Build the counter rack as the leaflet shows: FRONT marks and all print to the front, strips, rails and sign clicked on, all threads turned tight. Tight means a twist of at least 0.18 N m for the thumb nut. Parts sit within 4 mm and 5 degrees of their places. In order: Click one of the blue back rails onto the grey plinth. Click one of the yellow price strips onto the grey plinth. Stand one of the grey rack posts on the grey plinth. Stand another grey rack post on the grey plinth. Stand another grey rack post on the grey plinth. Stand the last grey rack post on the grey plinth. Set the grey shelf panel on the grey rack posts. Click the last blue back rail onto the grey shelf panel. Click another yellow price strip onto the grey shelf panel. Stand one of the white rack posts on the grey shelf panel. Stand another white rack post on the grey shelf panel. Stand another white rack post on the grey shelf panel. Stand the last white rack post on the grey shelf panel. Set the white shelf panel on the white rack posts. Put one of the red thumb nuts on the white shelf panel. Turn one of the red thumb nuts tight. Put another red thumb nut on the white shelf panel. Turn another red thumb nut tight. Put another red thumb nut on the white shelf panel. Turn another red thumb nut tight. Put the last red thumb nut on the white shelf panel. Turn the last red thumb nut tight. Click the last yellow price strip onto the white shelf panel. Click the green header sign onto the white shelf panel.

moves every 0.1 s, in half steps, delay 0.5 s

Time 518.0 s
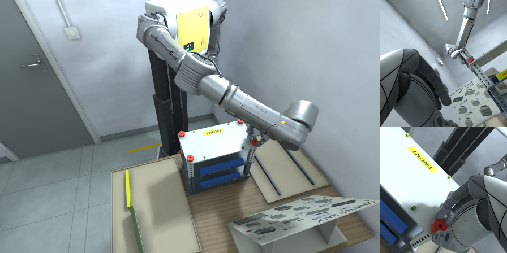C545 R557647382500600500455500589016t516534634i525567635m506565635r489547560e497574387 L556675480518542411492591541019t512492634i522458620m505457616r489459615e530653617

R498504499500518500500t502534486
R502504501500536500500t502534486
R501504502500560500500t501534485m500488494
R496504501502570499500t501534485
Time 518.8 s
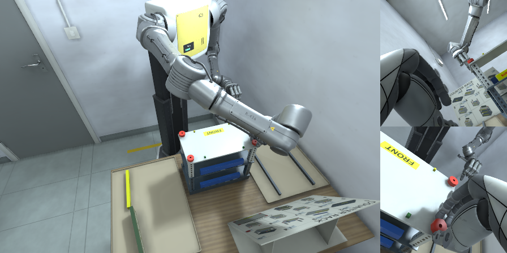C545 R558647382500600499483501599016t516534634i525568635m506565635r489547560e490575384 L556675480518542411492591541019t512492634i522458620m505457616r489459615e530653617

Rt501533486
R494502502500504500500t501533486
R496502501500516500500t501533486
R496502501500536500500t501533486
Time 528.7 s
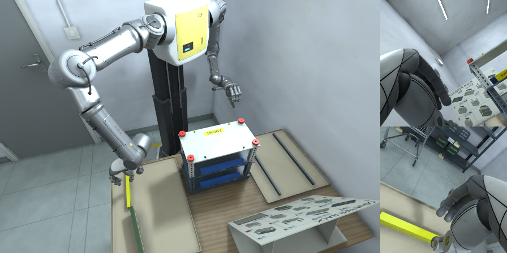C545 R419696366500600499401500485034t514526634i526576635m507576636r489544571e409570385 L556675479518542411492591541019t512492634i522458620m505457616r489459615e530653617

hold
hold
hold
R501496502
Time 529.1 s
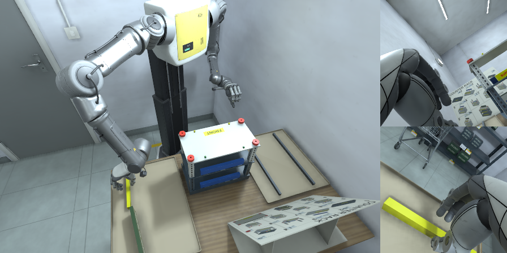C545 R418704366500600500403500475034t514526634i526576635m507576636r489544571e412576383 L556675479518542411492591541019t512492634i522458620m505457616r489459615e530653617

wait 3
R501506504t501503500i500497500m500496500
R501514504t501505500i500496500m500494500
R501518504i500496500e517512493
R499518502t500505499m500497499e513516496
R501514502t501516496i499492498m500492497r500500497e508512498
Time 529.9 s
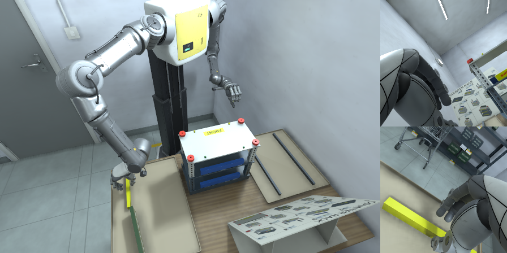C545 R418704366500600500403500475034t514526634i526576635m507576636r489544571e412576383 L556675479518542411492591541019t512492634i522458620m505457616r489459615e530653617

R499510502t500499500i499500500m500499500r500499500
Rt500506498i499496499m500497499r500500499
R499500504t499492502i501503501m500504501r500500502
Rt499495502
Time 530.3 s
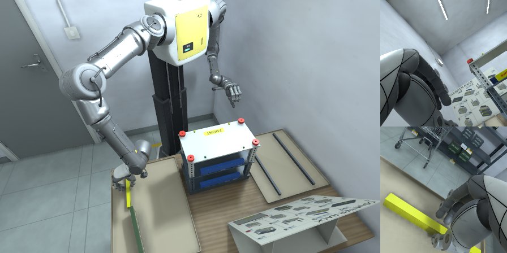C545 R418707366500600500403500475024t515530634i526571635m507570636r489544571e414578383 L556675479518542411492591541019t512492634i522458620m505457616r489459615e530654617

R501498502r500500501
Rt501507501i499491500m500491501
Rt502514499i499491500m500488499
Rt502512499i499490499m499488498
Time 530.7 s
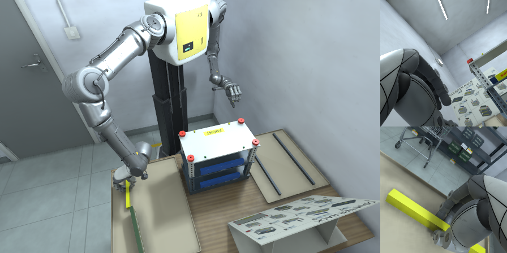C545 R418709366500600500403500475014t516537632i525568634m507567634r489543570e415580382 L556675479518542411492591541019t512492634i522458620m505457616r489459615e530653617

Rt502512498i499489498m499490496
Rt503518495i498488497m499488495
Rt505525492i498486496
Rt506533488i497486495
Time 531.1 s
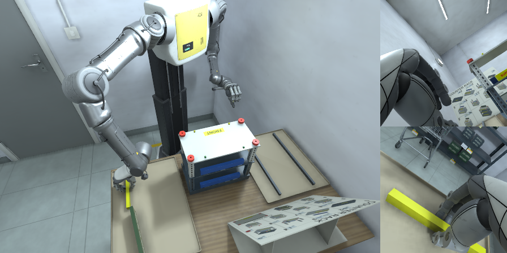C545 R418709366500600500403500475014t516535635i525565636m507565636r489543571e415580382 L556675479518542411492591541019t512492634i522458620m505457616r489459615e530653617

Rt507536486
Rt508538484
hold
hold
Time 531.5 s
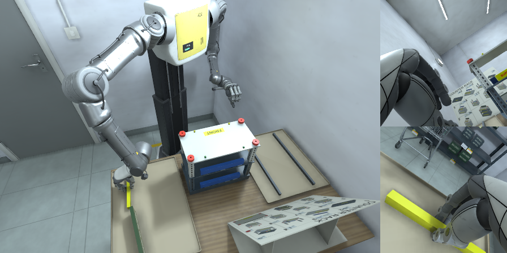C545 R418709366500600500403500475009t516536636i525561636m506561636r489543571e415580382 L556675480518542411492591541019t512492634i522458620m505457616r489459615e530653617

R499486502
R499470502
R499452504499506498500
R502436506499514496500
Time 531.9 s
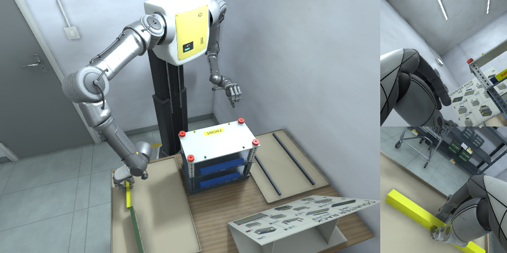C545 R418709366500600500403500475008t516539636i525563637m506563637r489543571e415580382 L556675480518542411492591541019t512492634i522458620m505457616r489459615e530653617

R506416507499520496500
R509400510499524496500
R517394516501528496500
R525396520501532496500
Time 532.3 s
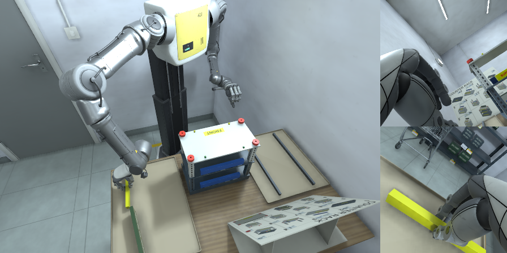C545 R418705366500600500403500475008t517540636i525564637m507564637r489543571e414578383 L556675479518542411492591541019t512492634i522458620m505457616r489459615e530653617

R535400525501534496500
R543402531501534496500
R550408535501534496500
R556414540501536498500
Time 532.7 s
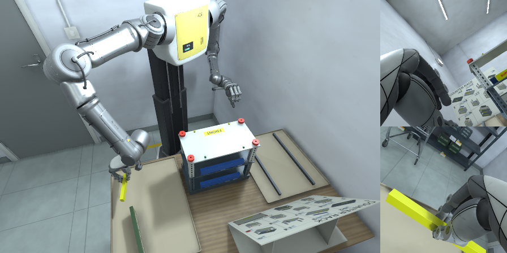C545 R420687367503600499401503490008t517540636i525564637m507564637r489543571e406565387 L556675480518542411492591541019t512492634i522458620m505457616r489459615e530653617

R566424545501538498500
R571430548501538498500
R577438548502538499500e525492486
R582444551502538499500
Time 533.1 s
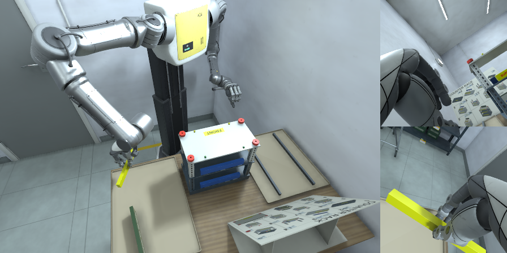C545 R427667373506600497401506514008t517540636i525564637m507564637r489543571e398555393 L556675479518542411492591541019t512492634i522458620m505457616r489459615e530653617

R588452549502538499500
R590460550502538501500
R593466552504538501500
R596470549504536501500
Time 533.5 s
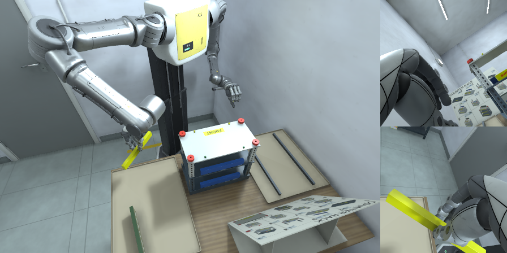C545 R441651381507600496408508540008t517540636i525564637m507564637r489543571e397551394 L556675479518542411492591541019t512492634i522458620m505457616r489459615e530653617

R599474546504536501500
R602480543502536501500e572508468
R605484538502534499500
R606488533504532499500
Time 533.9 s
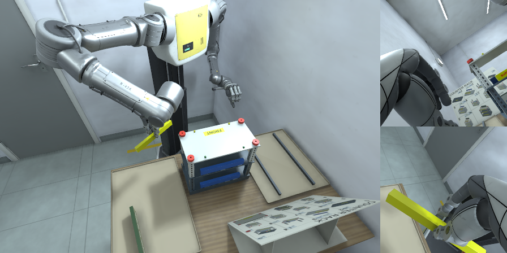C545 R459642391505600495422507563008t517540636i525564637m507564637r489543571e405551389 L556675480518542411492591541019t512492634i522458620m505457616r489459615e530653617

R609494528504530501500
R607500522504528501500
R603506515502526499500
R593512510502522499500
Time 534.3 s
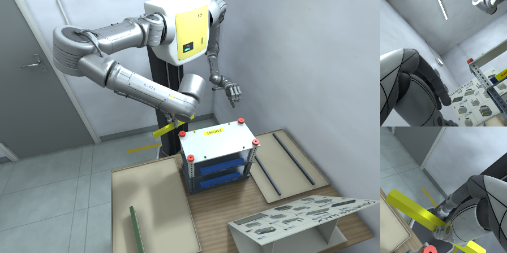C545 R479637400502600496441505580008t517540636i525564637m507564637r489543571e418553383 L556675479518542411492591541019t512492634i522458620m505457616r489459615e530653617

R575518505502516499500
R553520503501512498500e544518495
R530522502499510498500e529514498
R513520502499506498500e512510498
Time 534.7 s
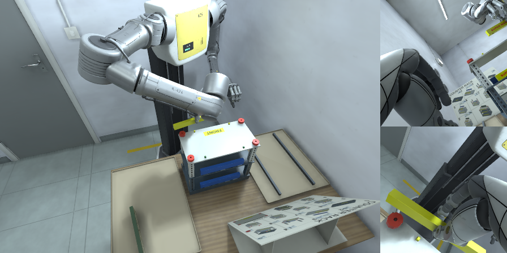C545 R501636405500600498459502591008t517540636i525564637m507564637r489543571e435557378 L556675479518542411492591541019t512492634i522458620m505457616r489459615e530653617

R503514503e504508499
Re502502499
hold
R501498502
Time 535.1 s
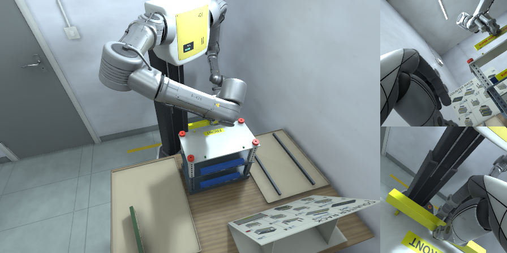C545 R515640405500600499469500595008t517540636i525564637m507564637r489543571e448561376 L556675480518542411492591541019t512492634i522458620m505457616r489459615e530653617

hold
R504500499507498502500
R507504496511498503500
R505506496509498503500
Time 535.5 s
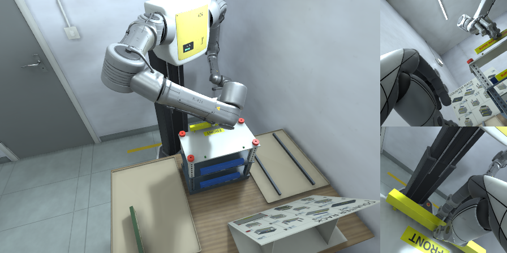C545 R516643405500600499471501596008t517540636i525564637m507564637r489543571e450562376 L556675480518542411492591541019t512492634i522458620m505457616r489459615e530653617

R500506500
R499506502
R499506504
R499510504
R499498502
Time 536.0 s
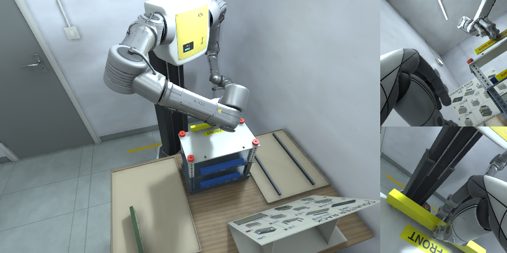C545 R517643405499600504470496595008t517540636i525564637m507564637r489543571e451564375 L556675480518542411492591541019t512492634i522458620m505457616r489459615e530653617

hold
hold
hold
hold
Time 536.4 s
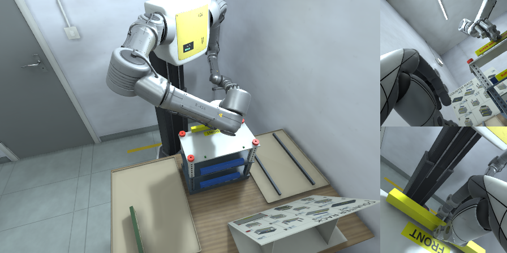C545 R517644404498600505469494595008t517540636i525564637m507564637r489543571e452565375 L556675480518542411492591541019t512492634i522458620m505457616r489459615e530653617

hold
R499498504
R497498505499500498500
R495498506
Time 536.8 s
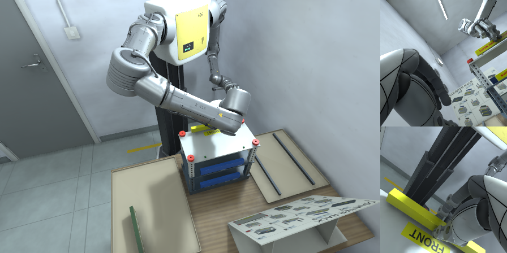C545 R517644404498600505469494595008t517540636i525564637m507564637r489543571e452565375 L556675479518542411492591541019t512492634i522458620m505457616r489459615e530653617

hold
R499502502
R501506502
R501508502
R501498502
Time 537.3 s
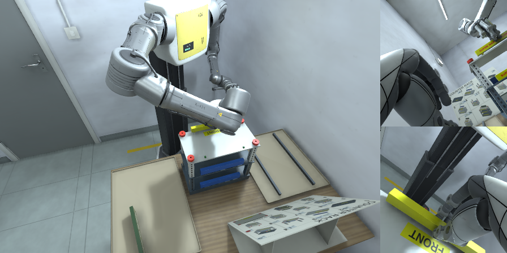C545 R517644405499600505469495595008t517540636i525564637m507564637r489543571e452565375 L556675480518542411492591541019t512492634i522458620m505457616r489459615e530653617

hold
hold
hold
hold
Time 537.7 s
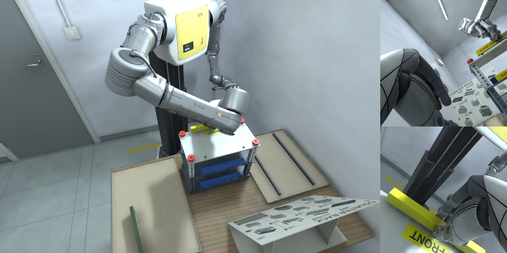C545 R517644405499600505469495595008t517540636i525564637m507564637r489543571e451565375 L556675480518542411492591541019t512492634i522458620m505457616r489459615e530653617

hold
hold
R499498504
R499496504
R501496502502500499500
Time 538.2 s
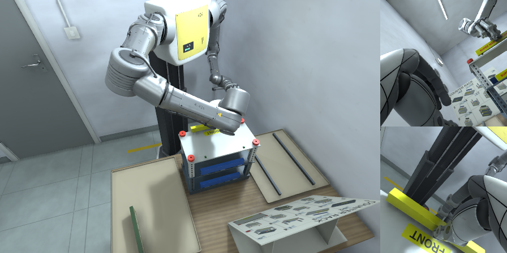C545 R517644405499600505469495595008t517540636i525564637m507564637r489543571e451565375 L556675480518542411492591541019t512492634i522458620m505457616r489459615e530653617

hold
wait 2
R501500502
hold
R501500504
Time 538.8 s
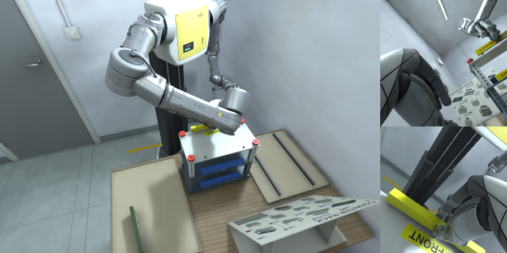C545 R517644405499600506469494595008t517540636i525564637m507564637r489543571e451565375 L556675480518542411492591541019t512492634i522458620m505457616r489459615e530653617

hold
R499500504
R497500505
hold
R496500501
hold
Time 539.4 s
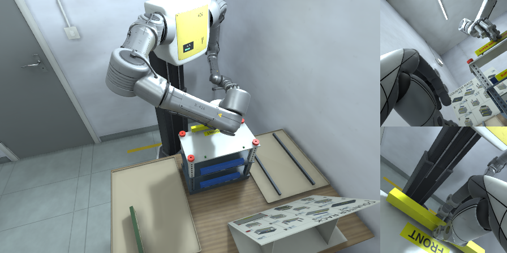C545 R517644405499600506469494595008t517540636i525564637m507564637r489543571e452565375 L556675480518542411492591541019t512492634i522458620m505457616r489459615e530653617

R498502499
R500502500
R502502499
R501502502
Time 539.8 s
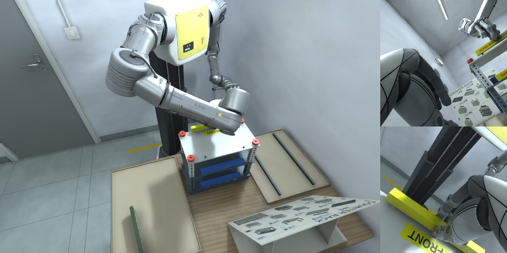C545 R517644405499600506469494595008t517540636i525564637m507564637r489543571e452565375 L556675480518542411492591541019t512492634i522458620m505457616r489459615e530653617

R499504502
R499508502
R499512502
R499498502
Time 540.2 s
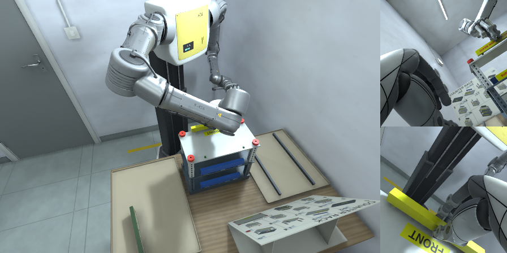C545 R517644405499600506469494595008t517540635i525564637m507564637r489543571e451565375 L556675480518542411492591541019t512492634i522458620m505457616r489459615e530653617

hold
hold
hold
hold
hold
